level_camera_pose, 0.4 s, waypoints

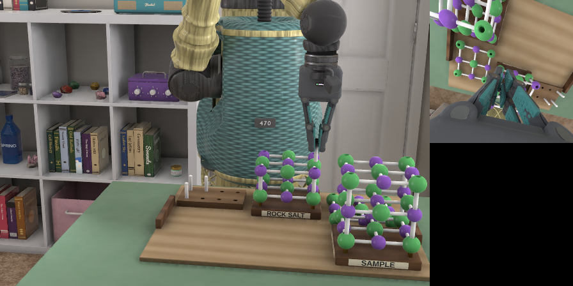R 204 311 1145, 0 100 0, -99 0 14, 7. Camera 490, 0 27 96, 100 -1 0
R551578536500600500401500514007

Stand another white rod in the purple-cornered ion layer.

R551579536500600500401500514000
